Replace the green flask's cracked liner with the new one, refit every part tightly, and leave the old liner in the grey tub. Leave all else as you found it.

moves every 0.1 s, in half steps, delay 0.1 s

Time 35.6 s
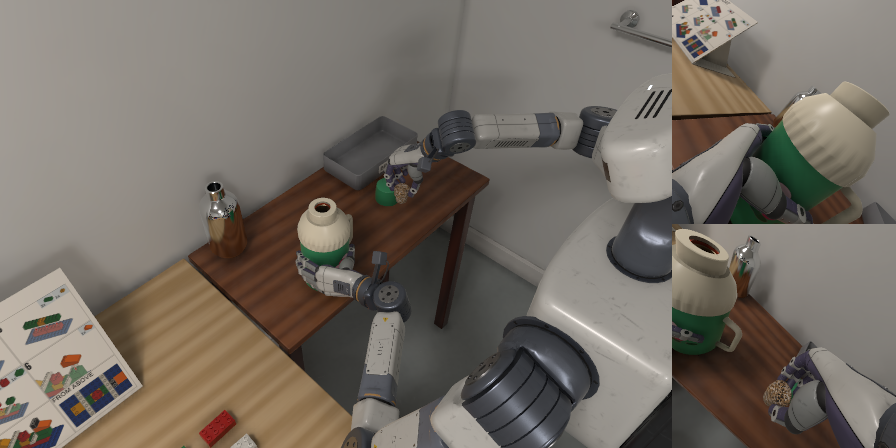C546 R534714483499600499418500557030t516523624i521570626m504567625r488561621l473563609e636672481 L488730449481525595598502519096t518513622i523391622m506392625r489393622l472395602e508725328

R503612504
R500600500
R500580500500500500500
R498556499
R498538499
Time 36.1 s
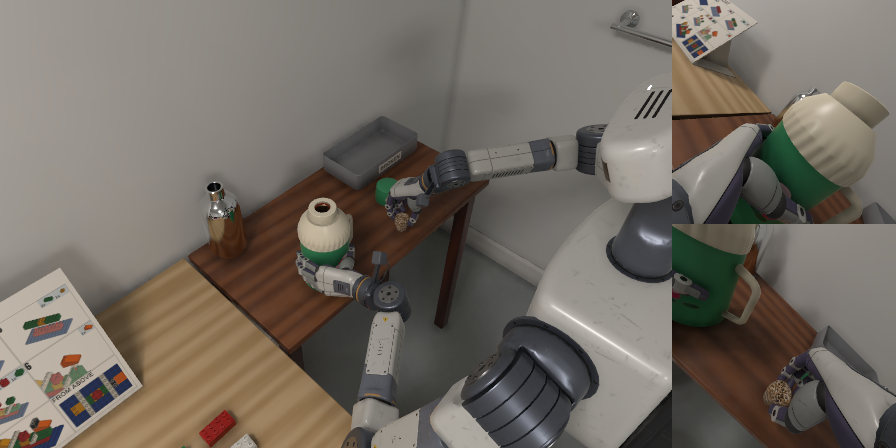C546 R535738484500600499418500557030t516523624i521570626m504567625r488561621l473563609e639681477 L488730449481525595598502519096t518513622i523391622m506392625r489393622l472395602e508725328

R500520500
R500510500
hold
hold
R499502502t500515497i499490498m501496499
Rt500504500i500497500m500499500
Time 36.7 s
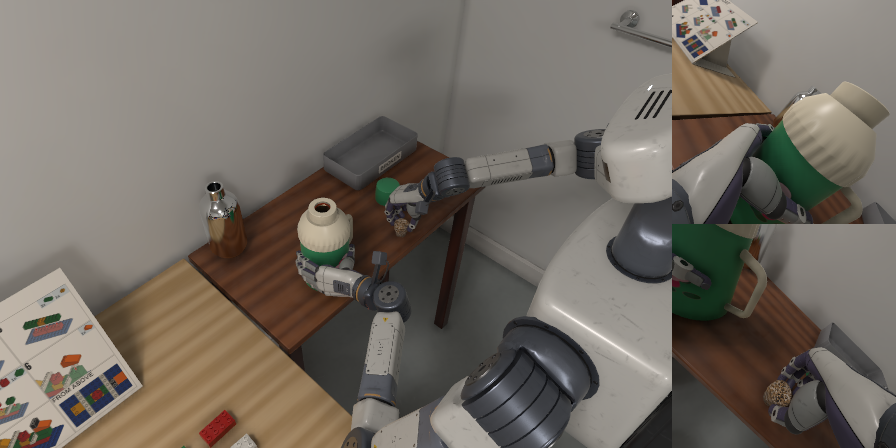C546 R535743484499600500418500557030t516523624i521570626m504567625r488561621l473563609e638683477 L488730449481525595598502519096t518513622i523391622m506392625r489393622l472395602e508725328

Rt500499500i500501500m500501500r500501500l500501500
Rt500497500i500503500m500503500r500504500l500504500
Rt500495500i500505500m500506500r500507500l500507500
Rt500483499i500517499m500517500r500522500l498522500
Rt500482499i500519499m500521499r500520501l499522500
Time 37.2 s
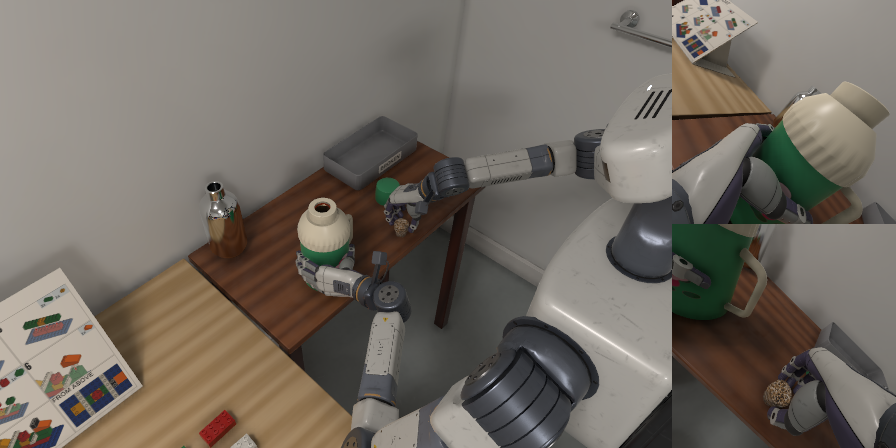C546 R535743484500600499418500557040t515518625i521575626m504572626r488567622l473569609e638683477 L488730449481525595598502519096t518513622i523391622m506392625r489393622l472395602e508725328

Rt500487499i500513499m500515499r500516500l501516499
Rt500495500m500507500r500510499
Rl501503499
Rr500504500
hold
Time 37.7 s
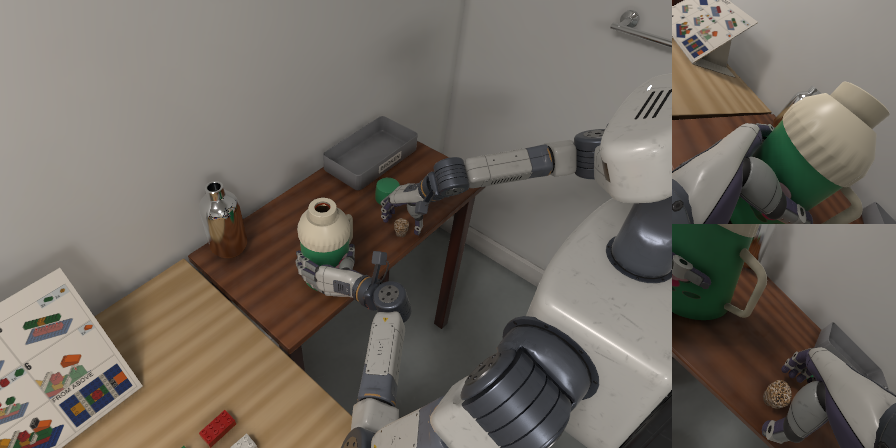C546 R535743484500600499418500557073t515502624i521591625m504591625r487590621l473590609e638683477 L488730449481525595598502519096t518513622i523391622m506392625r489393622l472395602e508725328

R499494502l500501500
R499472502l500501500
R498446499l500501500
R493424496500506500500e493470512
R484410491500514500500e481468515
R473410483500524500500 Li497535505m500526501r500515503
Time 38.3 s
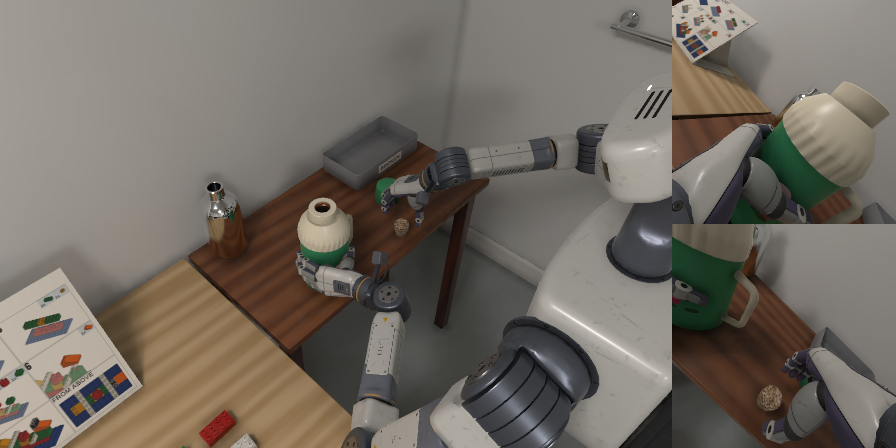C546 R535733484499600499419500558073t515502624i521591625m504591625r487591622l473592608e638680478 L488730449481525595598502519096t518513622i523391622m506392625r489393622l472395602e508725328

R463416475498532499500
R456422472499538497500
R454424471501540498500
R456428472501538498500
R456428472500538500500e407474495
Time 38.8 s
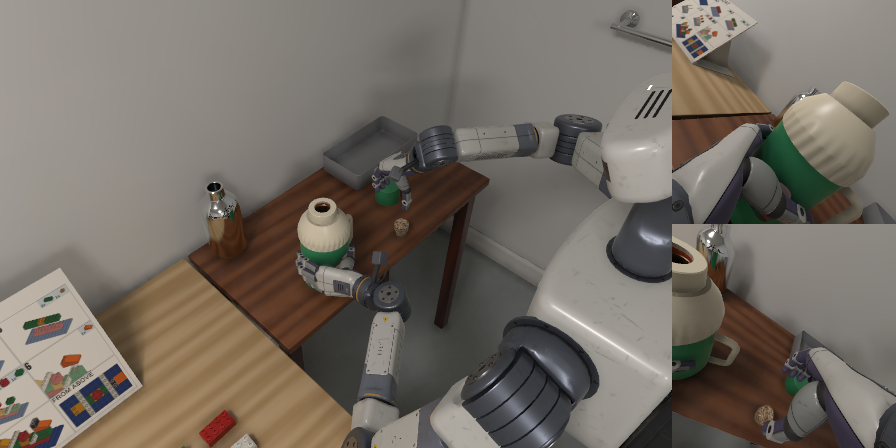C546 R527713478500600499436500577073t515502624i521591625m504591625r487591622l473592608e622676480 L488730449481525595598502519096t518513622i523391622m506392625r489393622l472395602e508725328

R456426472498540499500e403468490
R456428472498540499500e401460485
R454434471501538498500e405444482
R453440470501538498500e413430480
R451450469500538500500e419428474
